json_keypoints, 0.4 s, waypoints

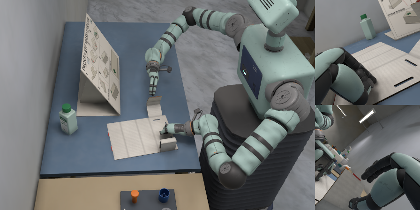R 453 -138 102, 21 71 -67, 19 65 74, 40, tips 13 8 105, 18 58 105, 4 63 105. L 429 14 11, 35 -44 -83, -93 -10 -34, 0, tips 18 -37 68, 15 -39 104, 5 -37 63. Base. Camera 729 948 1147, -19 -68 -71, -98 20 7
{"right": {"points": [428.8, -223.6, 182.3, 447.8, -157.8, 79.3, 459.1, -119.0, 123.7], "thumb": [13.0, 7.9, 104.5], "index": [17.6, 58.0, 105.4], "middle": [3.8, 63.0, 105.4]}, "left": {"points": [386.6, 66.2, 110.8, 419.5, 12.8, 8.0, 438.2, 14.8, 14.9], "thumb": [18.0, -37.2, 67.6], "index": [14.6, -39.1, 104.2], "middle": [5.3, -36.6, 62.7]}, "base": [0.0, 0.0, 0.000]}

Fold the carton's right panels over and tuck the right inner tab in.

{"right": {"points": [431.7, -255.0, 155.9, 447.5, -179.8, 60.9, 453.8, -150.9, 95.9], "thumb": [13.0, 19.8, 104.1], "index": [17.6, 52.5, 104.9], "middle": [3.8, 55.1, 105.0]}, "left": {"points": [387.4, 65.8, 106.3, 419.7, 12.7, 3.1, 438.4, 14.8, 9.9], "thumb": [18.1, -36.9, 68.0], "index": [14.6, -39.4, 103.3], "middle": [5.4, -36.3, 62.8]}, "base": [-0.1, 0.0, 0.000]}
